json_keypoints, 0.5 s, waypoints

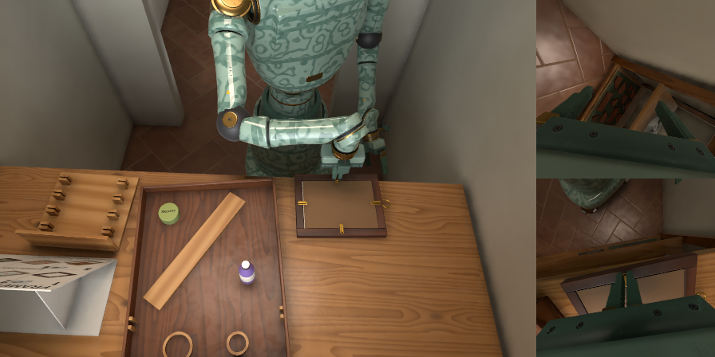R 501 -95 838, 0 1 -100, 39 92 1, 5. L 371 202 501, 65 1 -76, 76 2 65, 110. Base. Camera 964 -498 1800, -47 19 -86, 39 92 -1
{"right": {"points": [501.8, -96.2, 957.5, 496.4, -106.9, 837.4, 506.4, -83.6, 837.6]}, "left": {"points": [293.6, 201.5, 592.4, 420.9, 203.5, 543.1, 322.0, 201.3, 458.9]}, "base": [0.0, 0.0, 0.000]}

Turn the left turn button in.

{"right": {"points": [503.0, -97.9, 957.6, 498.5, -106.2, 837.6, 506.5, -87.5, 837.7]}, "left": {"points": [293.6, 200.6, 592.8, 421.0, 203.3, 543.8, 322.2, 200.7, 459.3]}, "base": [-32.6, 16.0, 0.001]}
